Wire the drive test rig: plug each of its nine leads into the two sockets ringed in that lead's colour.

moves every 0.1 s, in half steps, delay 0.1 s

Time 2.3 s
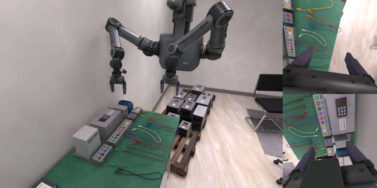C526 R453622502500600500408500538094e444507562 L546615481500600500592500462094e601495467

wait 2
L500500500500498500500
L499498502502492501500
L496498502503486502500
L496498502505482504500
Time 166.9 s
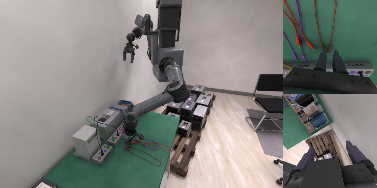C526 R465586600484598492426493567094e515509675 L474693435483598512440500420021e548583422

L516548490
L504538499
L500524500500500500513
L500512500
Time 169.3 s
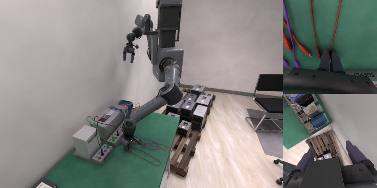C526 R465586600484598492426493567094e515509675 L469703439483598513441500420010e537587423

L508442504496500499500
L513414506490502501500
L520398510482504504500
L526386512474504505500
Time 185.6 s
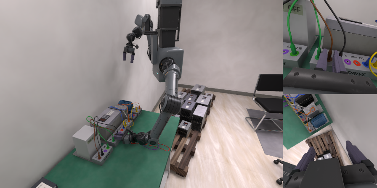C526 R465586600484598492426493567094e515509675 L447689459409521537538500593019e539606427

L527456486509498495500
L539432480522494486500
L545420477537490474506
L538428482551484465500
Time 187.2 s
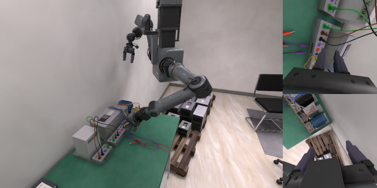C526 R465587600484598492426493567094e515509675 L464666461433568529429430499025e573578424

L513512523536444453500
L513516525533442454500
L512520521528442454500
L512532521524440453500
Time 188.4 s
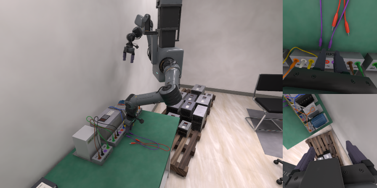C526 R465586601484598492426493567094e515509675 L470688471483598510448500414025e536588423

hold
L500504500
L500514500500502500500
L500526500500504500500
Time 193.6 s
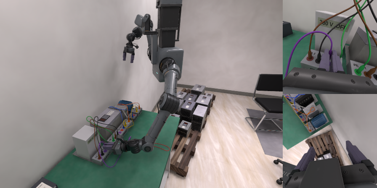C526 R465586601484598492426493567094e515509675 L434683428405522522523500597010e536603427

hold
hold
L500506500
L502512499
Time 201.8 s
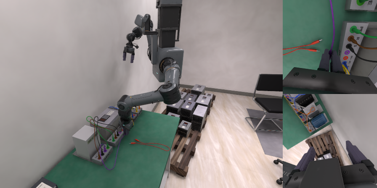C526 R465586600484598492426493567094e515509675 L467677455488598518422480559010e544583422

L459386468481562547500
L439392477475564537500
L421402488468566524500
Re501500502 L406424504466566517500e421480505
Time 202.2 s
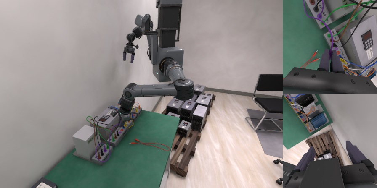C526 R465587600484598492426493567094e515509675 L458655449467593515460472587010e551579421

L406450521470564517500
L438496539481556536500
L479540554497544556500
L514560552507530561500
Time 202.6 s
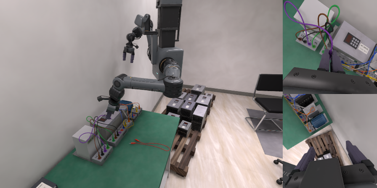C526 R464586600483598492426493567094e515509675 L439646455453587515514491599010e545579422

L527558546512518557500
L529556540513514555500
L532562537513510553500
L536568534514508550500
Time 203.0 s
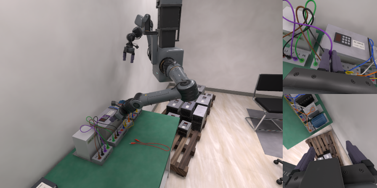C526 R465586600484598492426493567094e515509675 L443657464428563528531493595010e559582422

L534570530512506547500
L530578525509504542500
L528580524506502536500
L521566518504502524500e438568516
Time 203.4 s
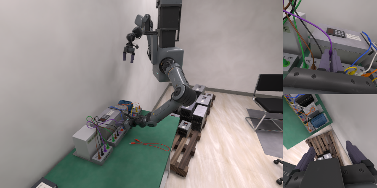C526 R465586600484598492426493567094e515509675 L450672471413533536537498593010e552591422

L512546509
L502520499501500504500
L502508499
hold
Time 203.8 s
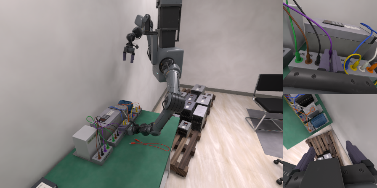C526 R465586600484598492426493567094e515509675 L452683473410522538539500592010e542602425

hold
L499506498
L499512498
L500514500
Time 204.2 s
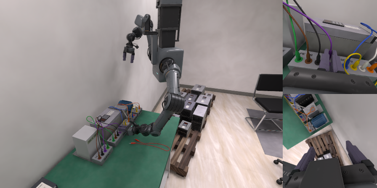C526 R465586600484598492426493567094e515509675 L452683473410522538539500592010e542602425

L502514499
L504514501
L505514502
L507512502499500498500
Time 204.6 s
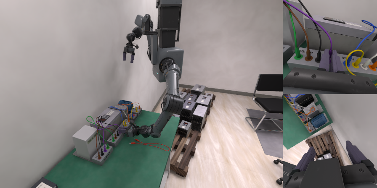C526 R465586600484598492426493567094e515509675 L453687473410521538538500592010e541605427

hold
hold
L503514503
L503524503501500496500
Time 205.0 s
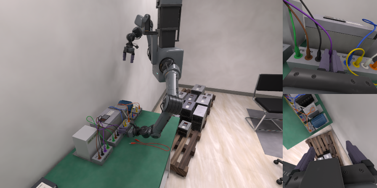C526 R464586600484598492426493567094e515509675 L453687473410521537538500592010e540606427

L503526503498500494500
L506526504
hold
L506526504499498492500
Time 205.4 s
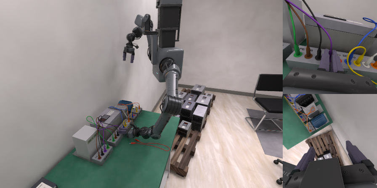C526 R465587600484598492426493567094e515509675 L453689473409520537538501592010e540607428

L505518502500500494500
L503512501
L503510501498500494500
L501510502499500496500
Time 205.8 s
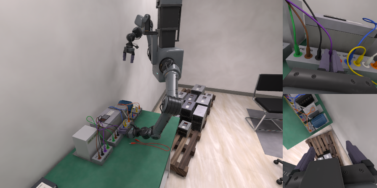C526 R465587600484598492426493567094e515509675 L453689473409520537538500592010e540607427

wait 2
L501506502499500498500
L500502500500500500510
L498500501500500500509
hold
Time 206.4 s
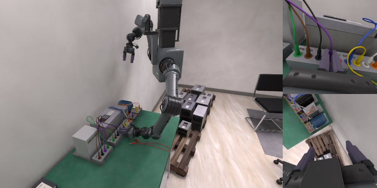C526 R465587600484598492426493567094e515509675 L453689473409520537538500592010e540607427

hold
hold
L500500500
L504496499
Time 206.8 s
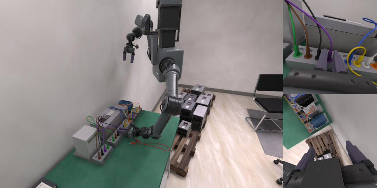C526 R465586600484598492426493567094e515509675 L452689473409520537538500592019e540607427

L514478493503500497500
L529454485511498494500
L541432479528492484500
L543422478545488471506
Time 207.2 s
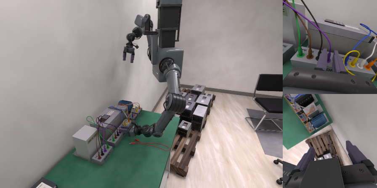C526 R465586600484598492426493567094e515509675 L457682471410521537537492593019e544602425

L535432479557482463500
L527450480564478458500
L519468482565476456500
L517482483562474454500
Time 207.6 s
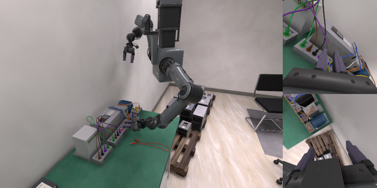C526 R465586600484598492426493567094e515509675 L464668466412531535514446583020e562586423

L515490484560470453500
L515494484560466453500
L515496482558462454500
L515500484558460454500e535486509
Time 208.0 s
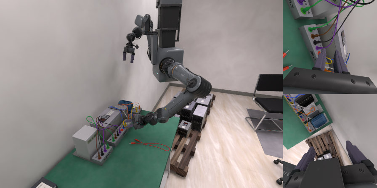C526 R465586600484598492426493567094e515509675 L468666462418548532467416543025e574576425

L514502485556456454500e527490510
L514502486554454455500e522488507
L516502486550452457500
L517502488548448457500
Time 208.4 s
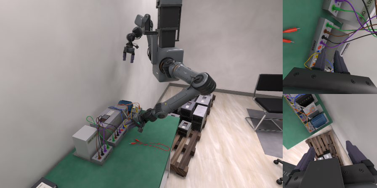C526 R465587600484598492426493567094e515509675 L471666460425561528436423498025e578575426

L517504488547446458500
L516506490545444459500
L515508488541440460500
L516510490539436461500
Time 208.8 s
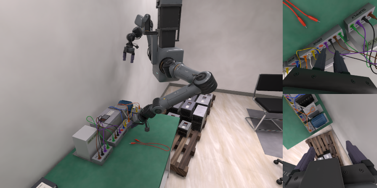C526 R465586600484598492426493567094e515509675 L475667457436574522429455446025e580573427

L516514492535434460500
L516520492531434461500
L514530493526432461500
L514540493519432459500
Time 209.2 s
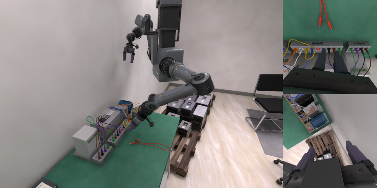C526 R465586600484598492426493567094e515509675 L479672455454588513463494407025e574575425

L510554492509438461500
L509566495502448463500
L506564498496468472500
L504550499495484480500
